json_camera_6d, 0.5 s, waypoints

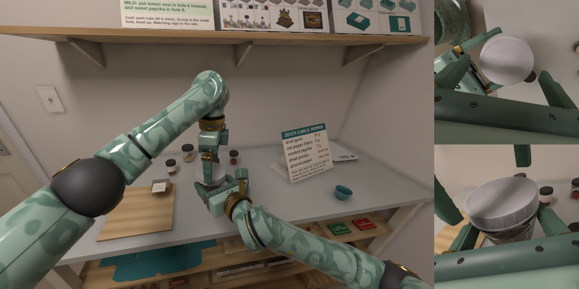R -18 115 494, -49 -26 83, 87 -24 44, 84. L -16 61 466, -1 88 48, 13 -47 87, 110. Base. Camera 506, 0 -88 -48
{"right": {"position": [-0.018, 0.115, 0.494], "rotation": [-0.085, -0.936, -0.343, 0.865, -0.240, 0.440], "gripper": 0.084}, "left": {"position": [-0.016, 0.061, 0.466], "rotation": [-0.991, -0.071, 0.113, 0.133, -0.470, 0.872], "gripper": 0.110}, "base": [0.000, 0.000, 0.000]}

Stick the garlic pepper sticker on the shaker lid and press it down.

{"right": {"position": [-0.019, 0.114, 0.494], "rotation": [-0.084, -0.935, -0.344, 0.865, -0.240, 0.440], "gripper": 0.074}, "left": {"position": [-0.016, 0.056, 0.463], "rotation": [-0.805, 0.272, -0.527, -0.593, -0.387, 0.706], "gripper": 0.110}, "base": [0.000, 0.000, 0.000]}
